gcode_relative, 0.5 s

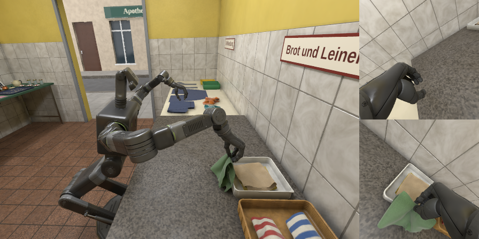R 618 -327 124, -7 0 -100, 99 -9 -7, 0, tips 16 39 124, 21 52 126, 2 47 125, -12 47 121, -28 49 109. L 427 340 193, 19 -15 -97, -98 6 -21, 21, tips 15 -29 124, 21 -65 125, 4 -64 125, -13 -65 121, -28 -67 109. Base. Camera 378 -970 604, 2 91 -41, 100 -3 -3

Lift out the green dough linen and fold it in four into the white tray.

T1 G91 G1 X32.8 Y-1.1 Z-15.9 A0.1 B-0.4 C0.6 S0.0
T2 G91 G1 X0.0 Y0.0 Z0.0 A0.0 B0.0 C0.0 S20.9
